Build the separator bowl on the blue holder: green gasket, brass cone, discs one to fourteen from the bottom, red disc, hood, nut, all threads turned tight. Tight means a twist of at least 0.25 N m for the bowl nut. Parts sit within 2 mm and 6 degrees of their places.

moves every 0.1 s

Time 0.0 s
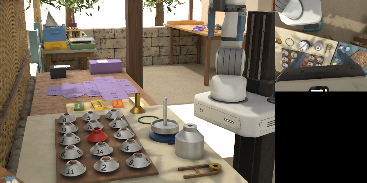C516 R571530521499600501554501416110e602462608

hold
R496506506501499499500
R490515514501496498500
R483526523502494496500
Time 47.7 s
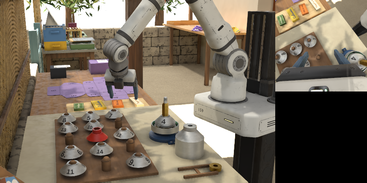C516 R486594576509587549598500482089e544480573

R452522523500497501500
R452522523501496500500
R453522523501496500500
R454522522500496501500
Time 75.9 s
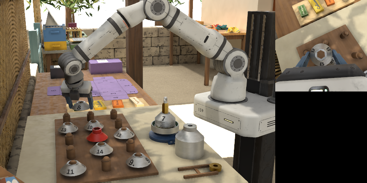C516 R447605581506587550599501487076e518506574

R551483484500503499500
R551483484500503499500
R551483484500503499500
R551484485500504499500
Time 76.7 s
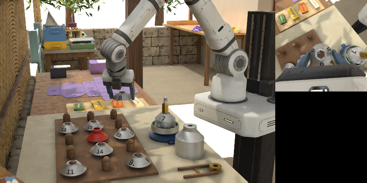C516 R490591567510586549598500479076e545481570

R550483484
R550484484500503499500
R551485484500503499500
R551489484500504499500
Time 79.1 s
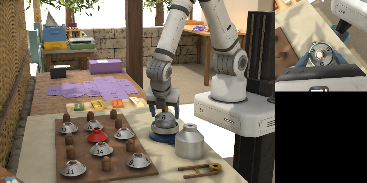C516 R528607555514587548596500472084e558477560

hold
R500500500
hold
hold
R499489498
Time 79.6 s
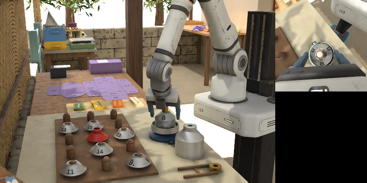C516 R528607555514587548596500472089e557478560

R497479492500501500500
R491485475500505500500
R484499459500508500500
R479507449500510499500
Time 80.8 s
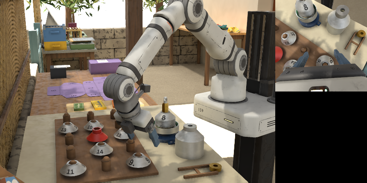C516 R506609500531586540579500439089e542506535

R486508464499507501500
R491509479
R496510493500502500500
R500507499
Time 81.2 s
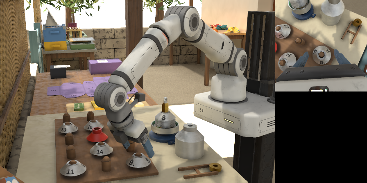C516 R503613492533586538576500435089e538516530

hold
hold
hold
R500510500499497500500
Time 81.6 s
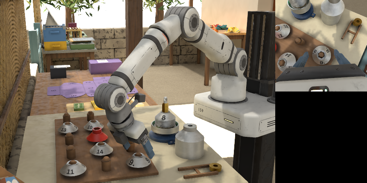C516 R503613492533587538576500435089e538517530

R500519500500495500500
R500521500500496500500
R500516499
R500508500
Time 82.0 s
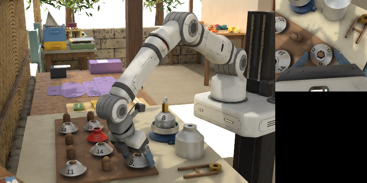C516 R503621492531587539579500438089e538521528

hold
hold
R500499501500500500477
hold
hold
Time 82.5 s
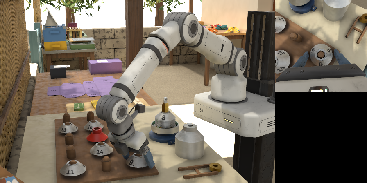C516 R503621492531587539579500438084e537521528

hold
hold
hold
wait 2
R501487501
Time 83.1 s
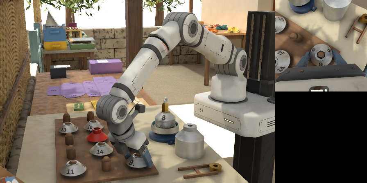C516 R503621492531587539579500438076e537521528

R502474505500499500500
R507466517500497500500
R512466530500495500500
R516469540500493500500
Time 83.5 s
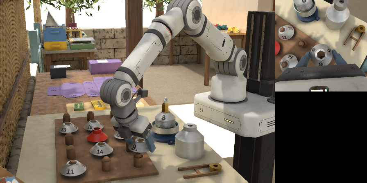C516 R505609499529587540581500442076e541508533

R517473544500492500500
R518475545501492500500
R517476545501493500500
R518476546501493500500
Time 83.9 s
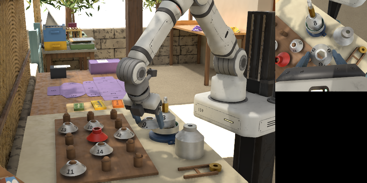C516 R513598517524587543587500451076e550490545

R518476546500492499500
R518475545500492499500
R517476545501492500500
R518482546501492500500
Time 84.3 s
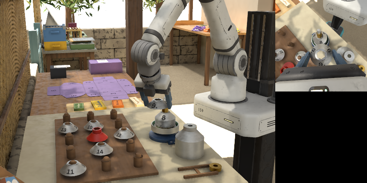C516 R521588537519587546592499462076e560477559

R518489546501492500500
R515498541500493500500
R512504531500495500500
R507509517
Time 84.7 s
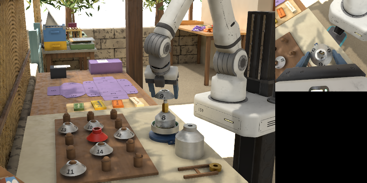C516 R528586554515587547596499471076e568470569

R502510506501499500500
R500507500
hold
hold
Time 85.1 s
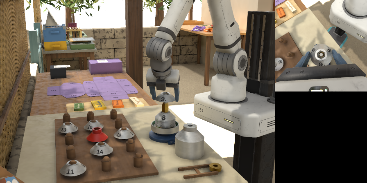C516 R528589555514586548596500472076e567470569

hold
R500511500
R500521500
R500524500
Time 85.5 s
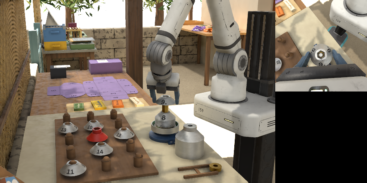C516 R528594555515586548596500472076e565472566

R500521500
R500519501
R500519500
R500517500
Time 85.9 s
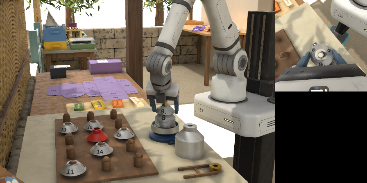C516 R528602555515586548596499472076e560476562

R500512500500500500513
R500506500
R500502500
hold
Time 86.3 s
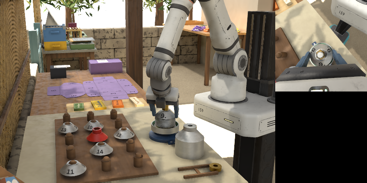C516 R528606555515586548596500472076e558477560

hold
hold
hold
hold
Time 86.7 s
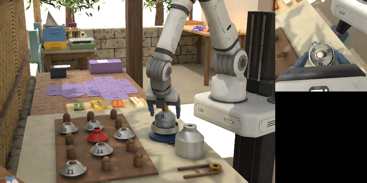C516 R528606555515586548596499472089e558477560

hold
hold
R499487500
R496473501
R490461502
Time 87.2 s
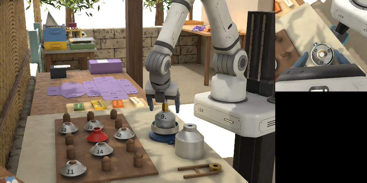C516 R527599555514586548596500472089e561475563

R483456503
R473460504500501500500
R465471506
R458491506501502500500
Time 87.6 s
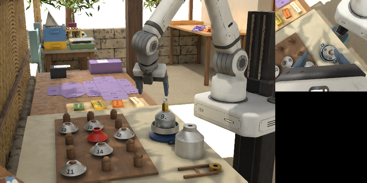C516 R515584557515587548596500471089e563471570

R454509506
R452520507500502500500
R452523508
R453524508500501501500
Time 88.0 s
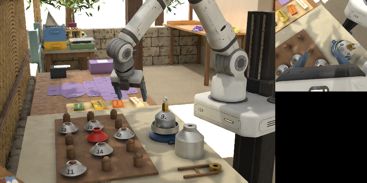C516 R495592561517586547595499468089e549479567

R453524507500502501500
R453524507
R453524507500501501500
R453524507500502501500
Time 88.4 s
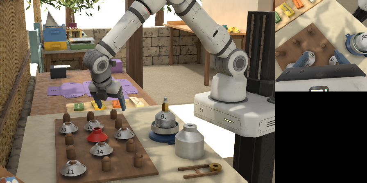C516 R475602564518586547594499465089e533492566

R454523507
R460521506500501501500
R469519504500501501500
R482515503
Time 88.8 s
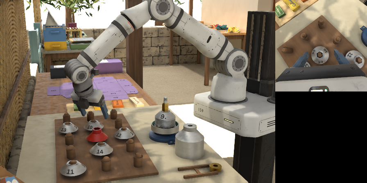C516 R459610566519586547593500463089e521506566

R493512501
R499506500
R501502499
R501500500
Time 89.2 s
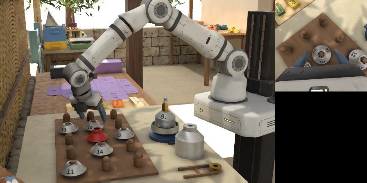C516 R459613566519586547593500463089e519508566

hold
hold
hold
R500510500
R500520500
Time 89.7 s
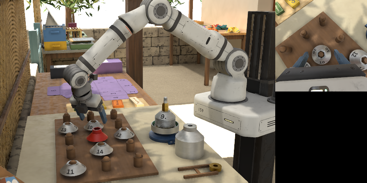C516 R459616566518586547593500463089e519509565

R500521501500501500500
R500515501
R501507500
R500503500
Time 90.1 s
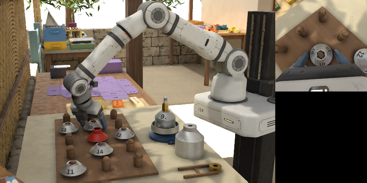C516 R459621566519586547593500462089e516513565

hold
R500499500500500500477
R500499500
hold
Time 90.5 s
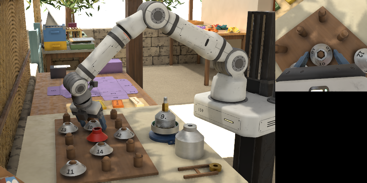C516 R459621566519586547593500462080e516513565

hold
hold
hold
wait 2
R502486500
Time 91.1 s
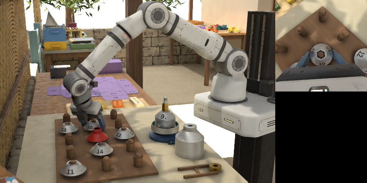C516 R459621566519586547593500462076e516513565

R506473499
R520465497499499500500
R535466495500498500500
R544468493
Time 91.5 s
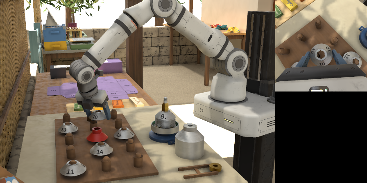C516 R467609565518587546593500464076e525501566

R548472492500498499500
R549475492500498499500
R550475493
R550475493500499499500
